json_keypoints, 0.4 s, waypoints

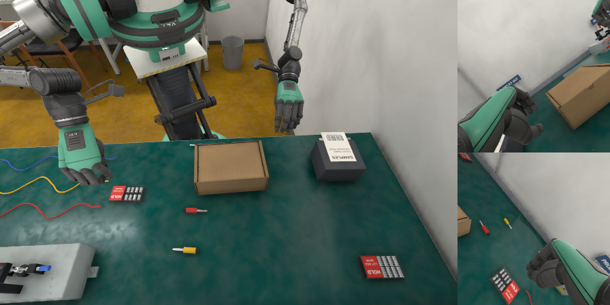R 449 -320 156, -1 -6 -100, 98 -20 0, 0, tips 14 40 124, 21 49 125, 4 50 125, -13 51 121, -28 53 109. L 506 166 116, 40 -35 -84, -70 47 -53, 27, tips 15 -26 124, 21 -68 125, 4 -68 125, -13 -68 121, -28 -71 109. Base. Camera 823 -184 606, -51 28 -81, 50 87 -1
{"right": {"points": [450.0, -313.3, 275.3, 438.9, -318.2, 155.5, 458.5, -322.2, 155.6], "thumb": [13.6, 40.1, 124.3], "index": [21.5, 49.0, 125.2], "middle": [3.6, 49.7, 124.8], "ring": [-12.5, 51.1, 121.5], "little": [-27.7, 53.1, 109.4]}, "left": {"points": [458.2, 209.0, 217.4, 489.8, 177.6, 103.4, 523.0, 155.3, 128.7], "thumb": [15.2, -25.6, 124.2], "index": [21.3, -67.9, 125.4], "middle": [4.1, -68.1, 125.3], "ring": [-12.7, -67.8, 121.5], "little": [-27.6, -70.5, 109.1]}, "base": [0.0, 0.0, 0.000]}

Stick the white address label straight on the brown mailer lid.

{"right": {"points": [449.8, -313.1, 275.2, 438.8, -318.2, 155.4, 458.4, -322.2, 155.5], "thumb": [13.7, 43.3, 123.3], "index": [21.7, 51.0, 125.2], "middle": [3.7, 50.1, 124.6], "little": [-27.6, 53.3, 108.7]}, "left": {"points": [463.0, 354.6, 172.8, 535.3, 311.1, 84.4, 557.8, 297.1, 121.6], "thumb": [15.3, -26.6, 124.2], "index": [21.3, -67.8, 125.4], "middle": [4.1, -67.3, 125.3], "ring": [-12.7, -67.4, 121.5], "little": [-27.6, -69.8, 109.3]}, "base": [0.0, 0.2, 0.000]}
